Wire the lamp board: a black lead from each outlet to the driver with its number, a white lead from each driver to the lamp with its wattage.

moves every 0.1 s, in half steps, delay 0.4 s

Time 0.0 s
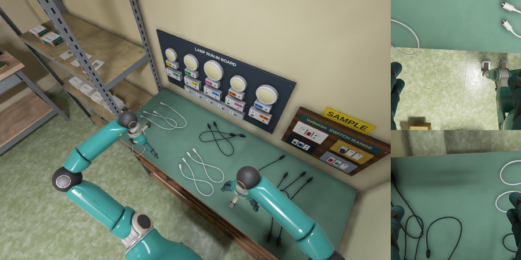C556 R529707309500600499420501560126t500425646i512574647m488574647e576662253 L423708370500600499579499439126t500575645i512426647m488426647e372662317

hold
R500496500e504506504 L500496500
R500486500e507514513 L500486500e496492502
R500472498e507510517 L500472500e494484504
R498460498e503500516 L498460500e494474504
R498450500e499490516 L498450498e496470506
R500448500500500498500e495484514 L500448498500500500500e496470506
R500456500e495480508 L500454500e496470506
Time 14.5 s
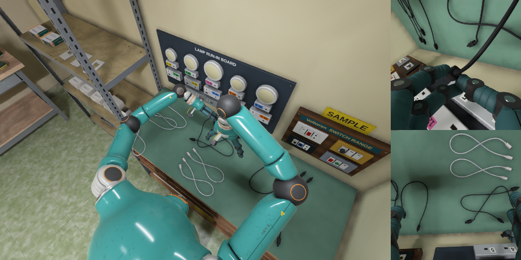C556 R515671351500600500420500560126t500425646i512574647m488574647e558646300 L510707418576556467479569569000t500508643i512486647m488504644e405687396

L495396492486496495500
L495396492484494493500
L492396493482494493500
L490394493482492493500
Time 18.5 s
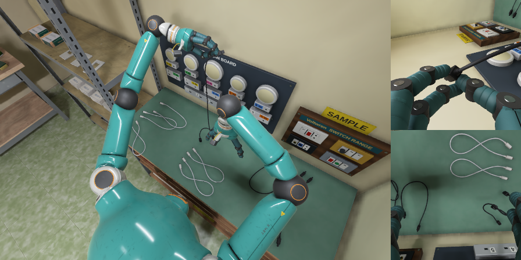C556 R515671351500600500420500560126t500425646i512574647m488574647e558646300 L510608412589527464484594530000t500508643i512486647m488504644e419642393

hold
hold
hold
hold
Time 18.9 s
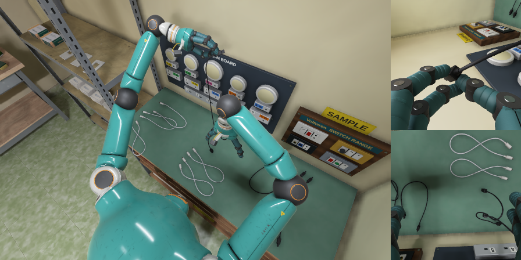C556 R515671351500600500420500560126t500425646i512574647m488574647e558646300 L510608412589527464484594530000t500508643i512486647m488504644e419642393

hold
hold
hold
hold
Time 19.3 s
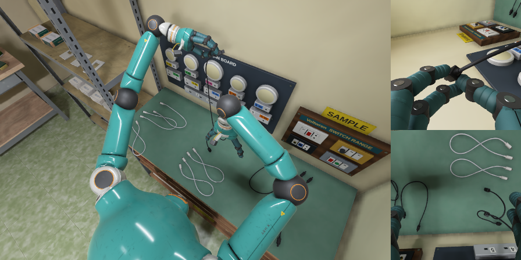C556 R515671351500600500420500560126t500425646i512574647m488574647e558646300 L510608412590527464484594530000t500508643i512486647m488504644e419642393

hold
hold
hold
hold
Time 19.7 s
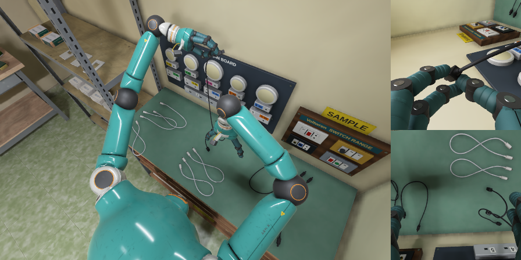C556 R515671351500600500420500560126t500425646i512574647m488574647e558646300 L510608412590527464484594530000t500508643i512486647m488504644e419642393

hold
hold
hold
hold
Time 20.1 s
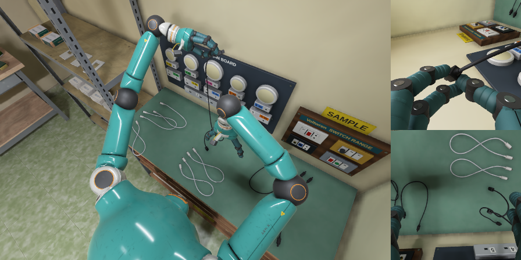C556 R515671351500600500420500560126t500425646i512574647m488574647e558646300 L510608412590527464484594530000t500508643i512486647m488504644e419642393

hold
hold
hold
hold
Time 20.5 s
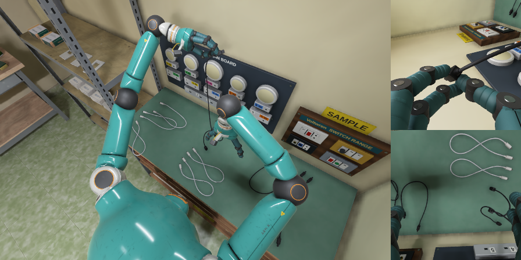C556 R515671351500600500420500560126t500425646i512574647m488574647e558646300 L510608412590527464484594530000t500508643i512486647m488504644e419642393

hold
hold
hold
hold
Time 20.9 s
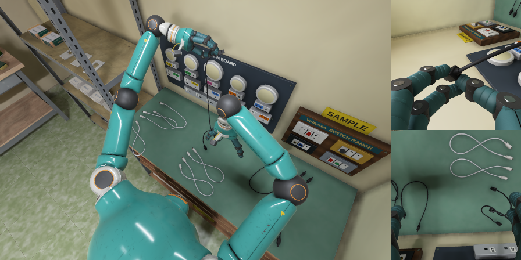C556 R515671351500600500420500560126t500425646i512574647m488574647e558646300 L510608412590527464484594530000t500508643i512486647m488504644e419642393

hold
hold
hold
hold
